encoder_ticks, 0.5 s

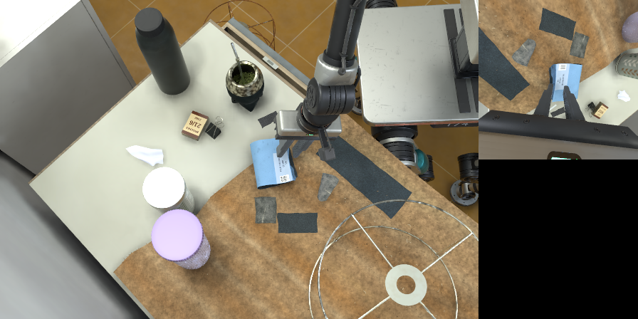R joints -15 54 30 104 106 -32 4, 478 307 65, 28 2 -96, 96 6 28, 26. Torso joints 232. Camera 493 739 1209, 8 -34 -94, -100 0 -9
1878,2659,2392,3232,3250,1679,2097,26,232

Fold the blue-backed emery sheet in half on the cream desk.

1769,2655,2263,3263,2867,1686,2512,0,232
